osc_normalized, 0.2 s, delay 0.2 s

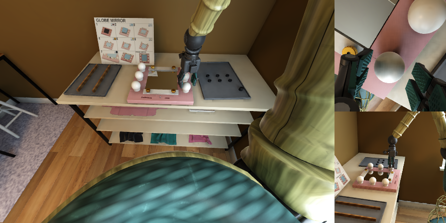R 597 -308 89, 1 0 -100, -8 -100 0, 66. Base. Head -19 52. Camera 121 -25 521, 58 -20 -79, -33 -94 0

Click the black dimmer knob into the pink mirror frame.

[-0.069, -0.263, 0.049, 0.002, 0.001, -0.049, 0.40, 0.000, 0.000, 0.000, 0.000, 0.000]
